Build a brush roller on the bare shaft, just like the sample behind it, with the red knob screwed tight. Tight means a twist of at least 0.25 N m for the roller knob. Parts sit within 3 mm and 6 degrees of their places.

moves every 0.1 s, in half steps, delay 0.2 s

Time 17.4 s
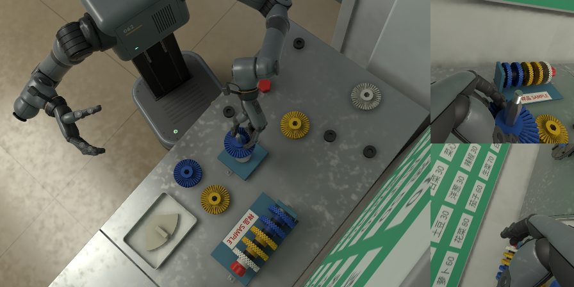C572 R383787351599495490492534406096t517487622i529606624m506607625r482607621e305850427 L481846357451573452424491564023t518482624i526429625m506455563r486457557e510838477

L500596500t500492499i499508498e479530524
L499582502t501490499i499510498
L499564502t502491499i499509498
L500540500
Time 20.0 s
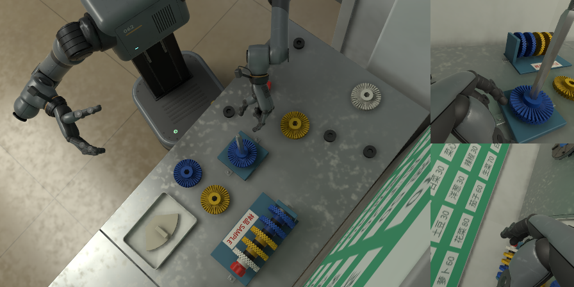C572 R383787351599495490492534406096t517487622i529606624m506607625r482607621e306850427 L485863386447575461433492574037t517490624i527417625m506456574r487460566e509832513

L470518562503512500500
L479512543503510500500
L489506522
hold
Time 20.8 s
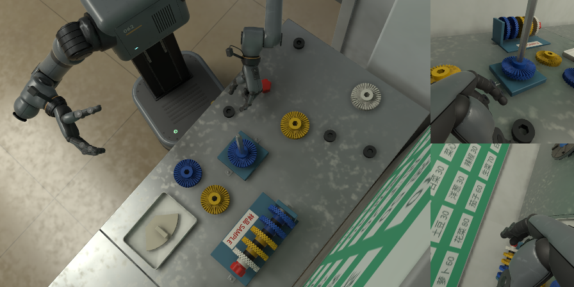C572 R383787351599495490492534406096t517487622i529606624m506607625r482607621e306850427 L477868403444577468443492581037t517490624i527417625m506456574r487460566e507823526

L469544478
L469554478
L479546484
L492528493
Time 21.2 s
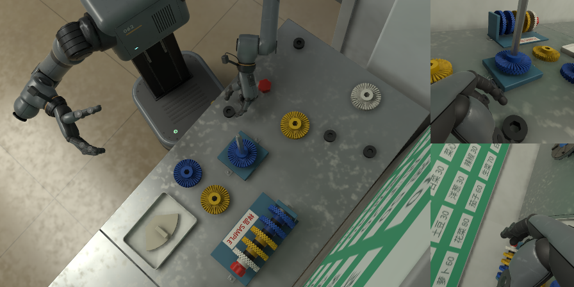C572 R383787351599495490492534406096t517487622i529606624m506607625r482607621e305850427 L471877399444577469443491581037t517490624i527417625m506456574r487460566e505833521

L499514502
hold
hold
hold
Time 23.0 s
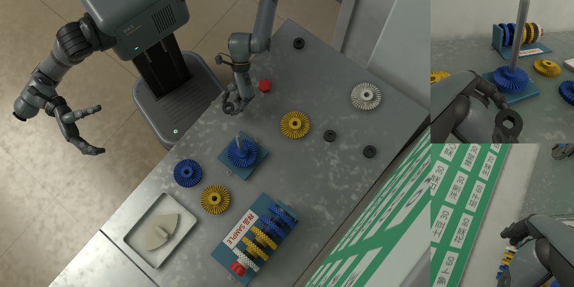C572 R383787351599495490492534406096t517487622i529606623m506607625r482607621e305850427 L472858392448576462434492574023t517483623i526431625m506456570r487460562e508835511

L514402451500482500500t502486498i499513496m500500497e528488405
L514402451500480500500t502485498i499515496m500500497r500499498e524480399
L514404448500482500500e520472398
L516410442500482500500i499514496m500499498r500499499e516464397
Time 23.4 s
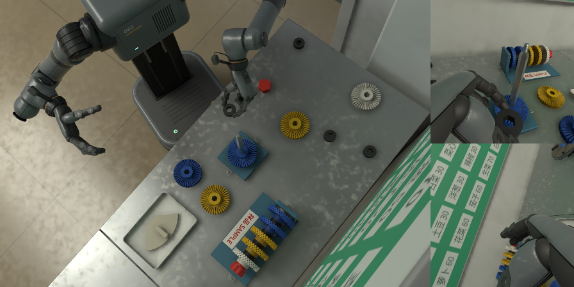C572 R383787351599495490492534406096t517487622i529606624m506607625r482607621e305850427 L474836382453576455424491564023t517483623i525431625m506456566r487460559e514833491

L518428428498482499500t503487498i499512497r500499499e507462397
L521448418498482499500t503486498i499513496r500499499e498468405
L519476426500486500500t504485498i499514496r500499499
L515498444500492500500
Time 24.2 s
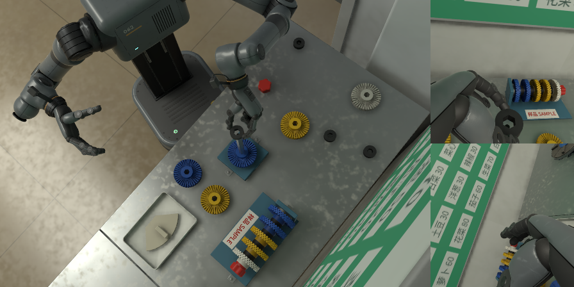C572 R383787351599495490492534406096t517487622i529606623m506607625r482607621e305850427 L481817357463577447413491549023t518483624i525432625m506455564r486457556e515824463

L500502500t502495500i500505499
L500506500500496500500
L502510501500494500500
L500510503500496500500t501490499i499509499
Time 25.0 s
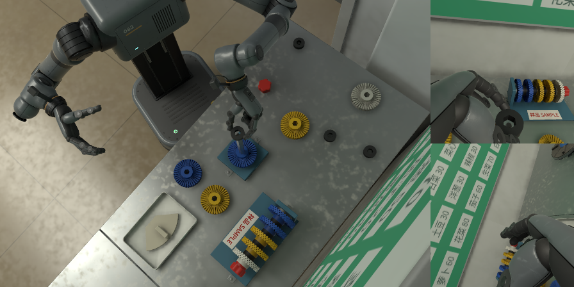C572 R383787351599495490492534406096t517487622i529606624m506607625r482607621e305850427 L481820358465576446412491546024t518483624i525431626m506455564r486457556e514825464

L500512500
L500512500
L500512500
L500510500
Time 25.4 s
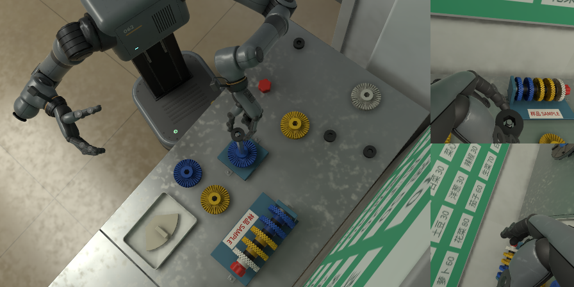C572 R383787351599495490492534406096t517487622i529606624m506607625r482607621e305850427 L481822357465576446412492546024t518483624i525431626m506455564r486457556e514826465

L502510501
L502510501
L500512500
L499512502e495512503
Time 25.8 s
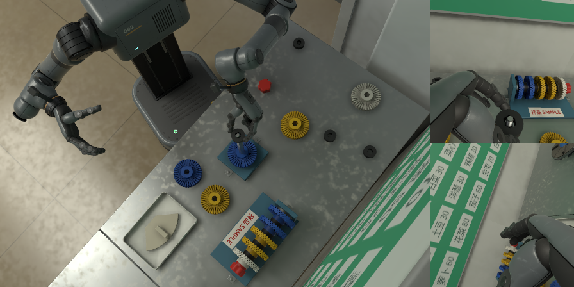C572 R383787351599495490492534406096t517487622i529606623m506607625r482607621e305850427 L481825357465576446412492546024t518483624i525431626m506455564r486457556e514827466

L499506502
hold
hold
L500504500
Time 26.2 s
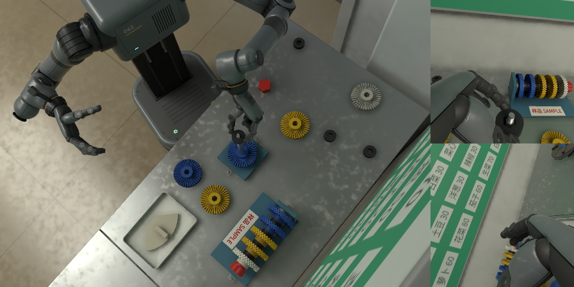C572 R383787351599495490492534406096t517487622i529606623m506607625r482607621e305850427 L481826357465576446412492546024t518483624i526431626m506455564r486457556e514829466

L500528500
L499556502
L500582500
L500598500t502490498i499511496e485538532
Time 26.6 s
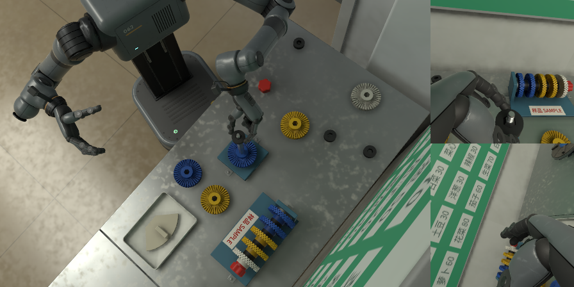C572 R383787351599495490492534406096t517487622i529606624m506607625r482607621e305850427 L481831357465576446412492546024t518483624i526431626m506455564r486457556e513831469

L499604502t502488498i499513496e481542534
L499602502t502492499i499509497e481538531
L499590502t501490499i499511497
L499574502t501488499i499513497
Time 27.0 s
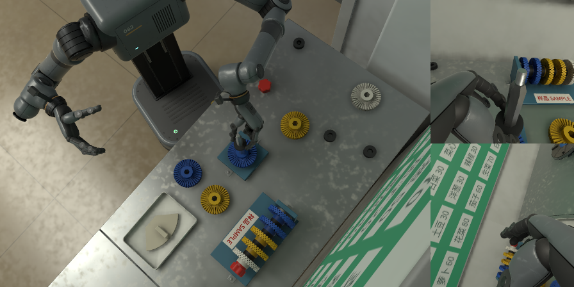C572 R383787351599495490492534406096t517487622i529606623m506607625r482607621e305850427 L481854357465577446412492546023t518483624i526431625m506455564r486457556e510839476

L500550500t501486498i499515496
L500526500t501485497i498516495
L500508500t502487498i499515496
L499502502t502493499i499510498
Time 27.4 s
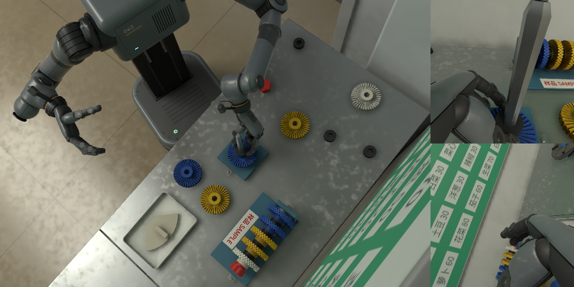C572 R383787351599495490492534406096t517487622i529606623m506607625r482607621e305850427 L481866357465576446412492546023t518482624i526431625m506455564r486457556e508842478

hold
hold
L499502502t501494499i499508498
L499504502t500498500i500503500
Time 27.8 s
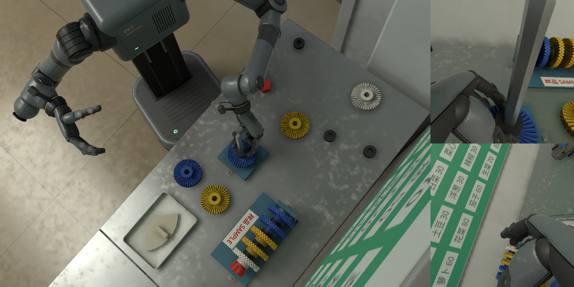C572 R383787351599495490492534406096t517487622i529606623m506607625r482607621e305850427 L481866357465576446412492546023t518483624i526430625m506455564r486457556e508842478

L499500502t500501500i500499500
L497496503i500499500
L497488503t500502500i500499500
L502480507t500503500i500499500
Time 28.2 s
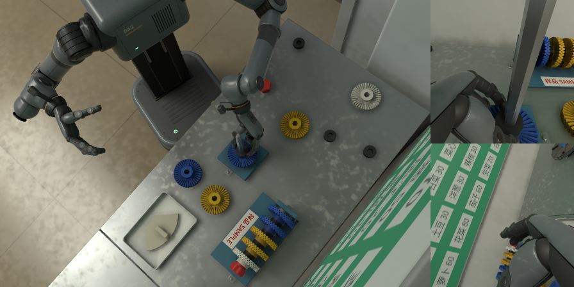C572 R383787351599495490492534406096t517487622i529606623m506607625r482607621e305850427 L481866358465577446412492546026t518483624i526428626m506455564r486457556e508842478

L517466526t500506500i501494499m500500502r500501502
L530456548t499508500i501488499m500501505r500501505e520478547
L520456568499506502500t499505500i501490499m500500506r500502506e520474568
L495464578499512502500t499501500i500496500m500500506r500502506e515472577
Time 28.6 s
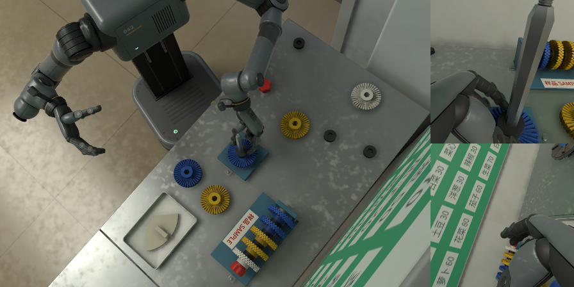C572 R383787351599495490492534406096t517487622i529606624m506607625r482607621e305850427 L484860363465576446412492546034t518489624i526421625m506456566r487458558e511839483

L458476569499514502500m500500506r500501505e508482560
L427486553499516502500r500500504e499496534
L409498522499516502500m500500503
L406508492497516503500
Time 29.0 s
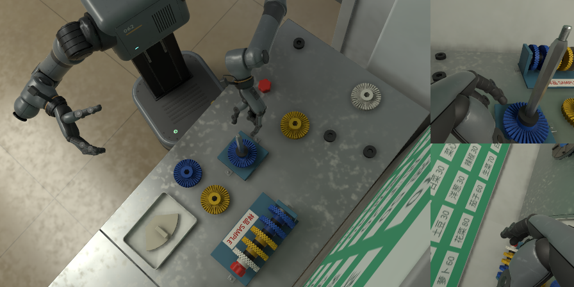C572 R383787351599495490492534406096t517487622i529606624m506607625r482607621e305850427 L479854377460575448416492553037t517490624i527417625m506456573r487460565e512835496

L412516461497516503500m500500501
L425522437500516503500
L434526424500516503500e470532416
L441526419497514503500e466528420
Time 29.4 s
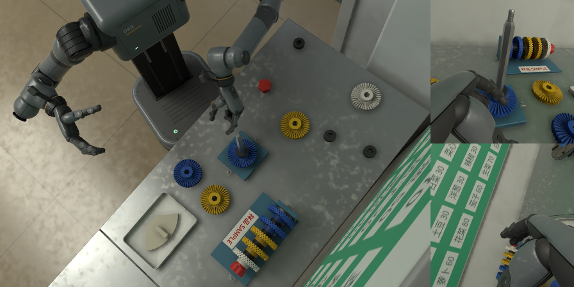C572 R383787351599495490492534406096t517487622i529606624m506607625r482607621e305850427 L459856373453574452423491563037t517490624i527417625m506456575r487460566e509841483

L442526417496514502500e465518422
L445524420496514502500e467510426
L457520436497512503500e471506442
L470516455499508502500
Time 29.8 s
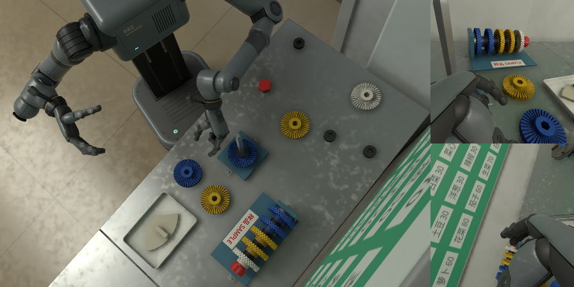C572 R383787351599495490492534406096t517487622i529606623m506607625r482607621e305850427 L444863354446572458431491572037t517490624i527417625m506456575r487460566e501846466

L486508477
hold
hold
hold
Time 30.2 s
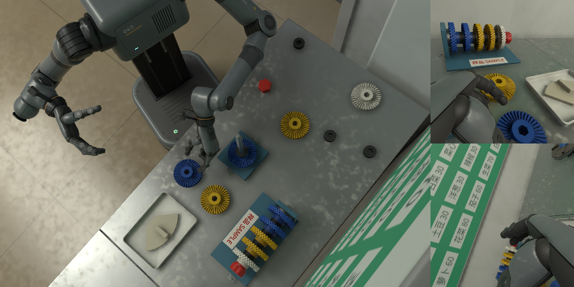C572 R383787351599495490492534406096t517487622i529606623m506607625r482607621e305850427 L440865348444572460434491575037t517490624i527417625m506456575r487460566e498846461

hold
hold
L488510489
L475524480500498500500
L467542477500496500500
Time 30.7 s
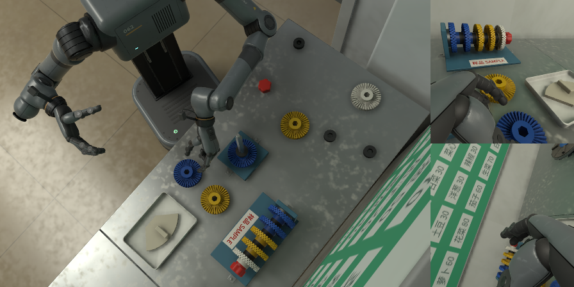C572 R383787351599495490492534406096t517487622i529606623m506607625r482607621e305850427 L440865347444572459434491575037t517490624i527417625m506456575r487460566e498846460

L469552478500494500500
L481542486
L493526496
L499512502
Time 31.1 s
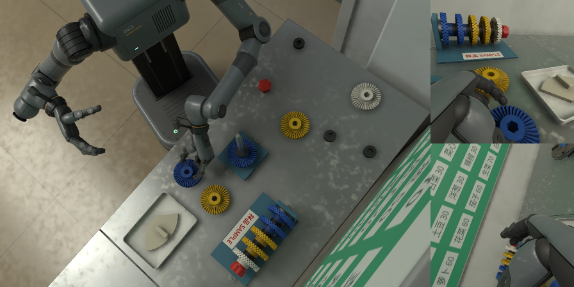C572 R383787351599495490492534406096t517487622i529606624m506607625r482607621e305850427 L433874343445572458432491573037t517490624i527417625m506456575r487460566e492849456

L500504500
hold
hold
L497500500t500499500i500503500
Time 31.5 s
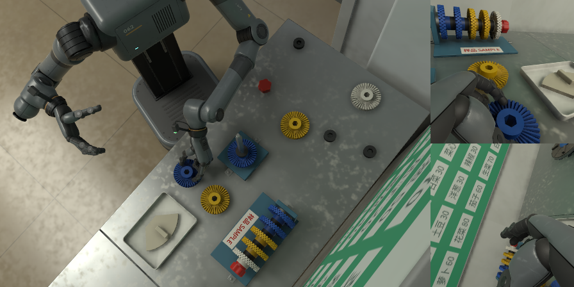C572 R383787351599495490492534406096t517487622i529606623m506607625r482607621e305850427 L433877342445572457432491573037t517490624i527417625m506456575r487460566e491850456

L497502500t500493500i499508500
Lt500489500i499512500
Li499512500
Lt499491500i499511500
L501498498t499502500i500502500
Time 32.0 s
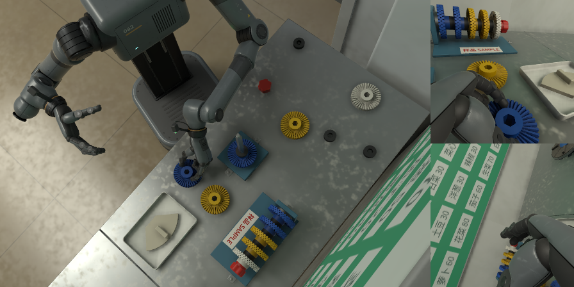C572 R383787351599495490492534406096t517487622i529606624m506607625r482607621e305850427 L433877342445572457432491573026t518484624i526427625m506456575r487460566e491850456

L500482500t499496499i499507498m500500499r500500499e498500499
L502460501t501489498i499513496m500500497r500500497
L503432503500496500500t501490498i499508497
L509410502500492500500t502493499i500505499m500500497r500500497
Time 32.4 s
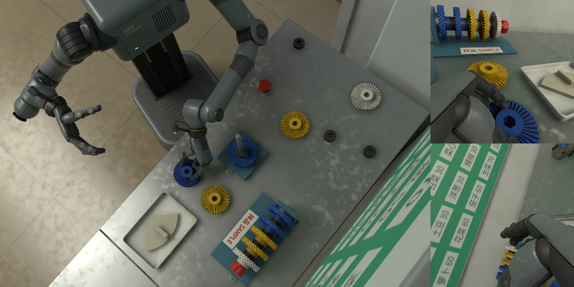C572 R383787351599495490492534406096t517487622i529606624m506607625r482607621e305850427 L433874342445572458432491573024t516484624i526430625m506456574r487460566e491849456

L514402505500490500500t502491499i499507499m500500497r500500497e510478479
L520400507500490500500t502490499i499510498m500500497r500500497e511476481
L526400510500492500500t502489498i499512497m500500497r500500497e514472481
L532404509500492500500t502487498i499514496m500500497r500500497e530454478
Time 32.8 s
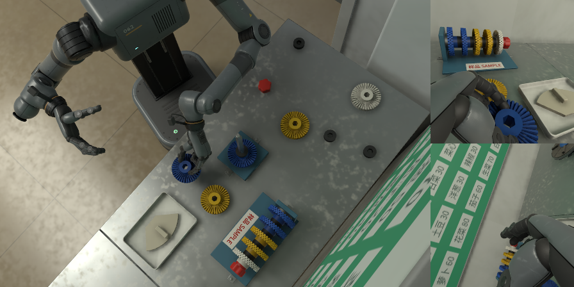C572 R383787351599495490492534406096t517487622i529606623m506607625r482607621e306850427 L435855343448572454428491568023t517482623i526430625m506456570r487460562e494844452

L533406511500490500500t503485498i499515496m500500497e537440476
L533404511500490500500t503484497m500500497r500499498e530446478
L535404512500490500500i499515496m500500497e520454480
L540410511500490500500r500499499e516460485
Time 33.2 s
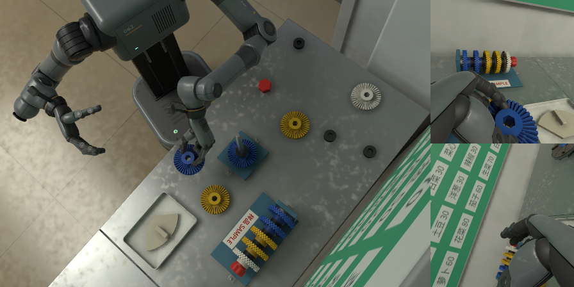C572 R383787351599495490492534406096t517487622i529606624m506607625r482607621e305850427 L443831345451572450422491562022t517482623i526430625m506456566r487459558e500834447

L553418515500490500500e521464497
L567434521501492498500m500499499r500499499e526472512
L583458527501492498500e532486533
L591480529500490500500e533498550
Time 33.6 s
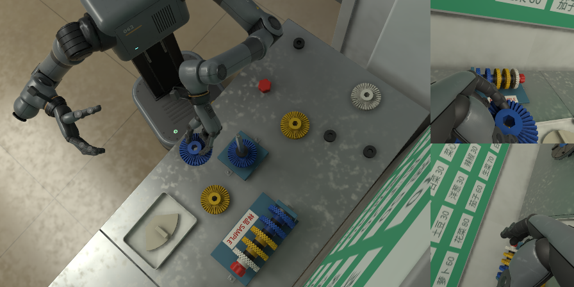C572 R383787351599495490492534406096t517487622i529606623m506607625r482607621e305850427 L452815348455572447419490557022t517482623i526430625m506456564r487458557e505826446

L593500531500490500500e531508559
L590510528500490500500e527510561
L571512522e519510551
L549508517498496499500t503490498i499511497e511508539
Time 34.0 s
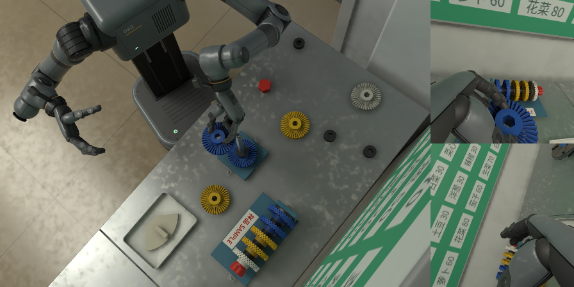C572 R383787351599495490492534406096t517487622i529606623m506607625r482607621e305850427 L474812355459572444414490551023t517482623i526430625m506455563r486458557e511827458

L525504508t503495499i499506498
hold
Li499506499
hold
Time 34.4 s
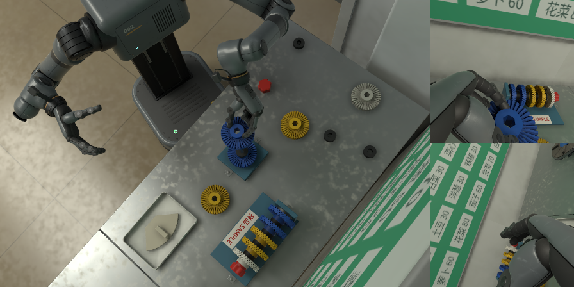C572 R383787351599495490492534406096t517487622i529606624m506607625r482607621e305850427 L481813357460572443413491549024t518483623i526430625m506455563r486458557e513828464

L500500500
L500504500
L500508500500498500500
L500512500
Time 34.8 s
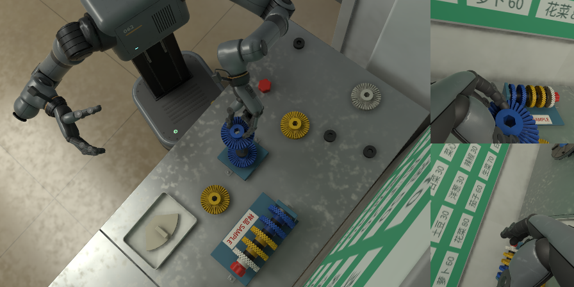C572 R383787351599495490492534406096t517487622i529606624m506607625r482607621e305850427 L481813357460572443413491549024t518483623i526430625m506455563r486458557e513828464

L502512501
L502512501
L500512500
L500510500
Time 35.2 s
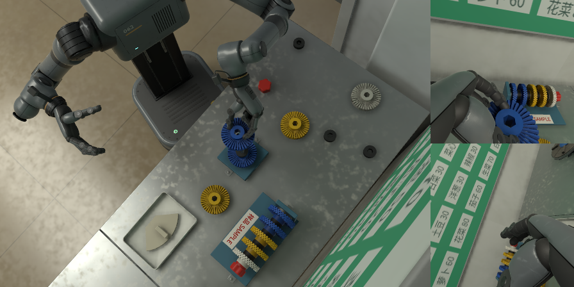C572 R383787351599495490492534406096t517487622i529606623m506607625r482607621e305850427 L481816357461572442413491548024t518483623i526430625m506455563r486458557e513829465

L499510502
L499510502
L500512500
L500512500
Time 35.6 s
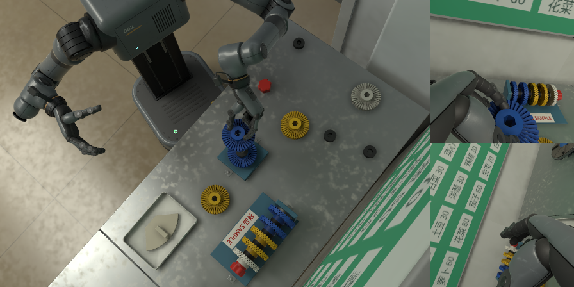C572 R383787351599495490492534406096t517487622i529606624m506607625r482607621e305850427 L481819357461572442413491548024t518483623i526430625m506455563r486458557e513830466

L500510500
L500510500
L500510500
L500510500t500493500
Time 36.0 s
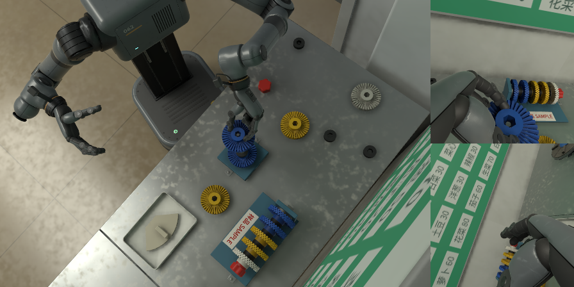C572 R383787351599495490492534406096t517487622i529606623m506607625r482607621e305850427 L481821357461572442413491548024t518483623i526430625m506455563r486458557e512831467

L500508500
hold
hold
hold
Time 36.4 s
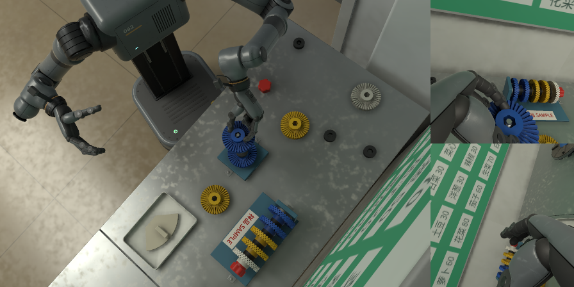C572 R383787351599495490492534406096t517487622i529606623m506607625r482607621e305850427 L481823357461572442413491548024t518483624i526430625m506455563r486458557e512832468

L502524501
L502554501e490528523
L500578500e485538532
L500590500e484536537
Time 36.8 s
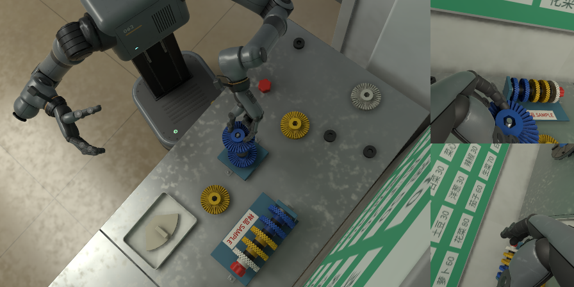C572 R383787351599495490492534406096t517487622i529606623m506607625r482607621e305850427 L481829357461572443413491548024t517483624i526430625m506455563r486458557e511834470

L500600500e483536538
L500596500
L499582502
L499564502
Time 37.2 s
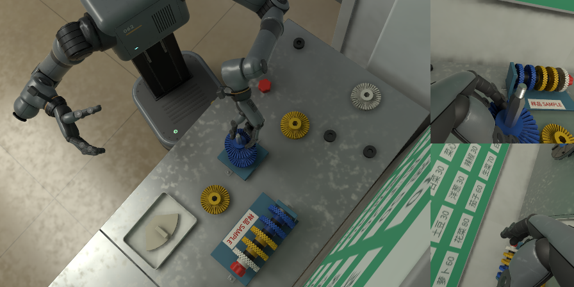C572 R383787351599495490492534406096t517487622i529606623m506607625r482607621e305850427 L481847357461572443413491548024t517483624i526430625m506455563r486458557e508842477

L500542500
L500522500
L500508500
Lt501492499i499507498
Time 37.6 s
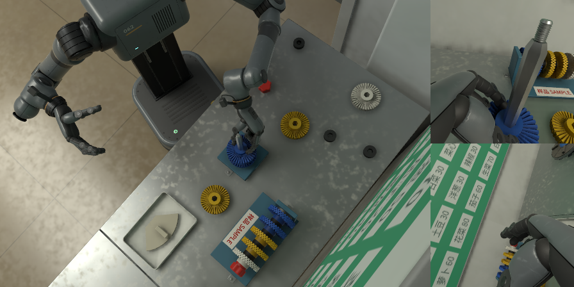C572 R383787351599495490492534406096t517487622i529606623m506607625r482607621e305850427 L481859357461572442413491548024t517483624i526430625m506455563r486458557e506844480

Lt501491499i499509498
L500504500t501489498i499511497
Lt500491499i499509498
L499506502t500497500i500503500
Lt500501500i500499500
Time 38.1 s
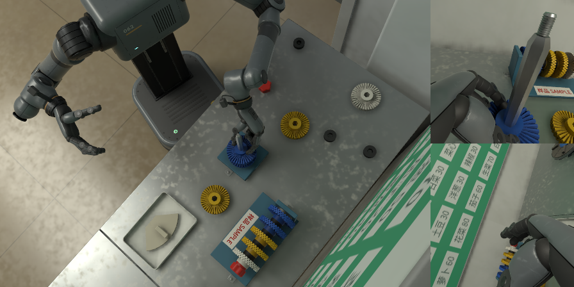C572 R383787351599495490492534406096t517487622i529606624m506607625r482607621e305850427 L481859357461571442413491548024t518483624i526430625m506455563r486458557e506844480

L497506500t500502500i500499500
L496502502t499503500i500498500
L497494503t499503500i500498500
L502484507t499507500i501493500m500501502r500501502
L517466526t499508500i501489500m500501505r500501505e510490522
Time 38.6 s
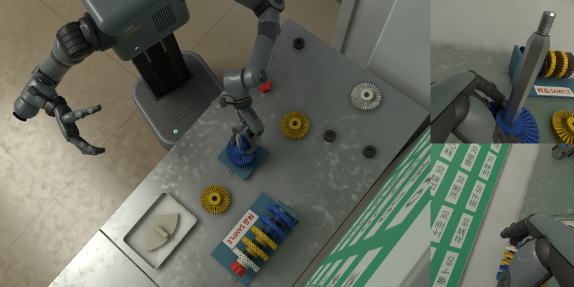C572 R383787351599495490492534406096t517487622i529606623m506607625r482607621e305850427 L481859358461572442413491548028t519485624i526426625m506455563r486458557e506844481

L536458544t499504500i501491500m500500506r500502506e517482544
L560464553500496500500t499501500i500496500m500500506r500501506e519476557
L580478548500490500500m500500506r500501505
L594496532500486500500i500501500m500501505
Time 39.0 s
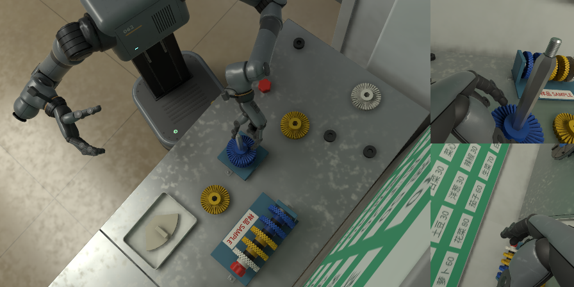C572 R383787351599495490492534406096t517487622i529606623m506607625r482607621e305850427 L488851366462572442412491547038t518491624i527417625m506456570r487460563e509840489

L602508514503486500500r500500502
L604516503503486500500
L603520497500486500500e502496507
L602522496500486500500e500500500
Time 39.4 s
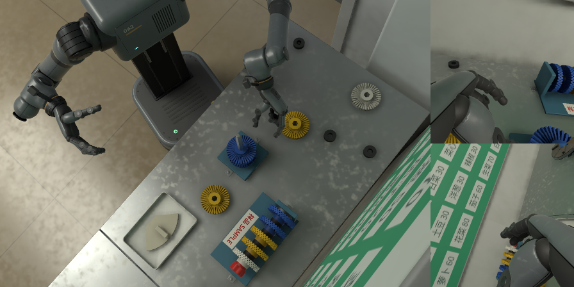C572 R383787351599495490492534406096t517487622i529606624m506607625r482607621e305850427 L510852370468572439408491538037t517491624i527417625m506457574r487460566e512836496

L602522499501486498500e501498496
L600520497501486498500
L600522497500486500500
L600520497500486500500
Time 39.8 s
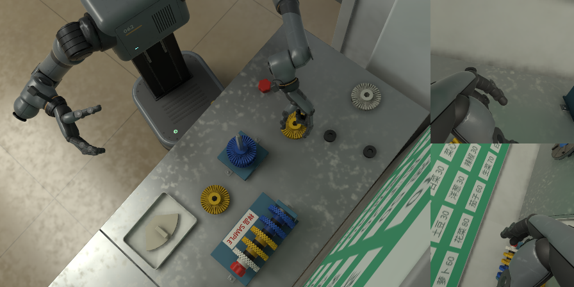C572 R383787351599495490492534406096t517487622i529606624m506607625r482607621e306850427 L532857369474573436405491528037t517491624i527417625m506457574r487460566e512835495

L600522497501484498500
L600520497500484497500
L600522497501486498500e502500467
L600522497501486498500
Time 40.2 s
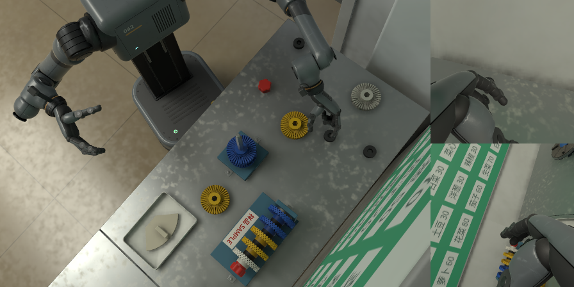C572 R383787351599495490492534406096t517487622i529606624m506607625r482607621e306850427 L552861369480573435402491519037t517491624i527417625m506457574r487460566e514833491

L600520497501484498500
L600520497501484498500
L595520498500486500500
L575516499500488500500
